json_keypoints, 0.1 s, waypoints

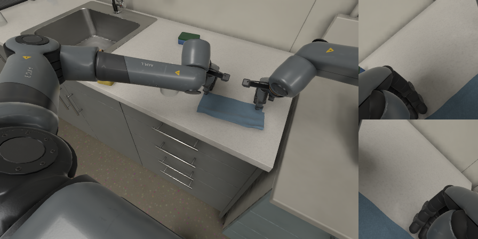R 635 22 17, 0 -1 -100, 98 19 -1, 10, tips 17 33 123, 25 60 124, 6 60 125, -13 40 67. L 614 205 17, 0 0 -100, -100 -5 0, 9, tips 17 -34 124, 25 -60 125, 6 -60 125, -13 -40 67. Camera 115 38 489, 53 31 -79, 50 -87 0
{"right": {"points": [635.3, 22.9, 136.7, 620.2, 19.0, 16.7, 649.7, 24.8, 16.6], "thumb": [16.8, 33.4, 123.5], "index": [24.7, 60.0, 124.4], "middle": [5.6, 60.0, 124.7], "ring": [-13.1, 40.2, 66.8]}, "left": {"points": [613.8, 204.3, 137.2, 599.5, 203.8, 17.2, 628.7, 205.4, 17.2], "thumb": [17.0, -33.9, 124.0], "index": [24.7, -59.8, 124.5], "middle": [5.6, -59.7, 124.7], "ring": [-13.1, -40.5, 67.1]}}

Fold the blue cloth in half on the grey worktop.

{"right": {"points": [635.2, 22.9, 131.8, 620.2, 19.0, 11.9, 649.3, 24.7, 11.8], "thumb": [16.8, 33.8, 124.0], "index": [24.6, 60.2, 124.5], "middle": [5.6, 60.5, 124.3], "ring": [-13.1, 40.1, 67.6]}, "left": {"points": [613.6, 204.5, 131.9, 599.2, 203.9, 11.9, 628.3, 205.5, 11.9], "thumb": [17.1, -33.9, 124.0], "index": [24.7, -59.6, 125.0], "middle": [5.6, -59.6, 124.7], "ring": [-13.3, -41.2, 66.6]}}
